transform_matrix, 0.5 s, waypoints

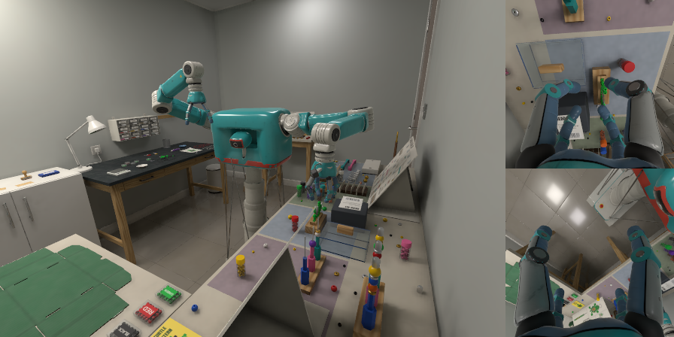R 349 -60 398, 0 0 -100, 0 100 0, 126, tips 0 -73 123, 72 0 123, 0 72 123, -72 0 123. L 394 525 155, 1 0 -100, 67 -74 1, 51, tips 0 37 124, 27 0 123, 0 -28 124, -27 0 123. Base. Camera 1150 732 496, -80 -52 -29, -53 85 -5
right matrix: -1.000 0.000 -0.003 0.349 0.000 1.000 0.000 -0.060 0.003 0.000 -1.000 0.398; gripper: 0.126; thumb: 0.000 -0.073 0.123; index: 0.072 0.000 0.123; middle: 0.000 0.072 0.123; ring: -0.072 0.000 0.123
left matrix: 0.738 0.675 0.014 0.394 0.675 -0.738 -0.001 0.525 0.010 0.011 -1.000 0.155; gripper: 0.051; thumb: 0.000 0.037 0.124; index: 0.027 0.000 0.123; middle: 0.000 -0.028 0.124; ring: -0.027 0.000 0.123
base: 0.000 0.000 0.000

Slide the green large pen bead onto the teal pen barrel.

right matrix: -1.000 0.000 -0.001 0.349 0.000 1.000 0.000 -0.060 0.001 0.000 -1.000 0.398
left matrix: 0.762 0.647 0.011 0.305 0.647 -0.762 -0.003 0.506 0.006 0.009 -1.000 0.142; gripper: 0.032; thumb: 0.000 0.023 0.123; index: 0.020 0.000 0.122; middle: 0.000 -0.021 0.123; ring: -0.021 0.000 0.123
